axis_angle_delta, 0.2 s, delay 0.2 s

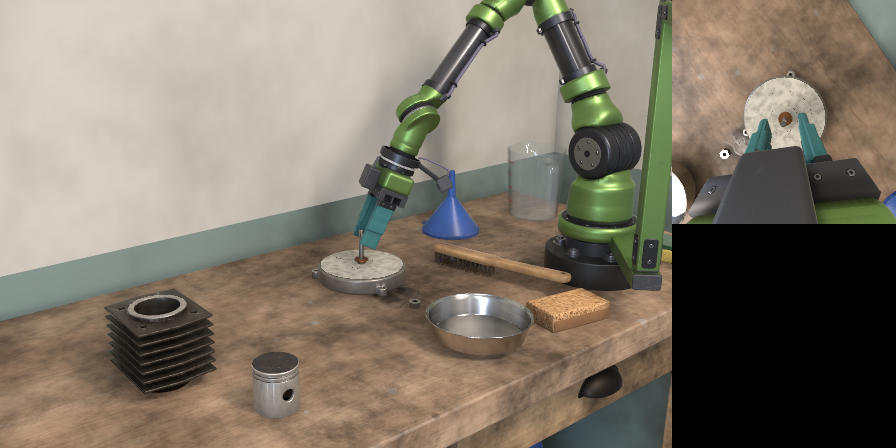R 389 65 78, 38 13 -92, 34 -94 0, 40. Camera 250 1325 509, 14 -94 -31, -99 -14 -2

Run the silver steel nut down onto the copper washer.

position: -3.0 1.0 4.0; rotation: -0.04 0.15 0.99 7.0
